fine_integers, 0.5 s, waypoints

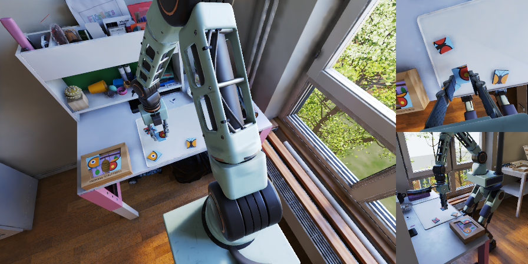R 458 102 80, 0 2 -100, 4 -100 -2, 39. Base. Head -22 55. Camera -14 107 728, 53 -21 -82, -37 -93 0
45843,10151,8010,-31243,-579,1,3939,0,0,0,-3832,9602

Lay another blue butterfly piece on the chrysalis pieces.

42287,28459,8657,-30540,-621,652,3668,4,-6,0,-3839,9601
